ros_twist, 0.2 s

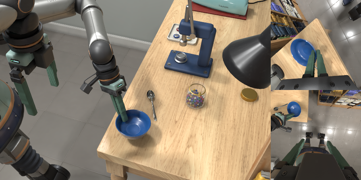R 347 8 325, 0 0 -100, 0 -100 0, 80. L 447 213 55, 34 -18 -92, -82 42 -38, 6. Camera 680 -347 792, -23 66 -71, 94 33 0

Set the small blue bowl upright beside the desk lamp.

right_twist: {linear: {x: 0.000, y: 0.000, z: 0.000}, angular: {x: 0.00, y: 0.00, z: 0.00}}
right_gripper: {position: 0.080}
left_twist: {linear: {x: 0.190, y: 0.070, z: 0.000}, angular: {x: 0.00, y: 0.00, z: 0.00}}
left_gripper: {position: 0.000}
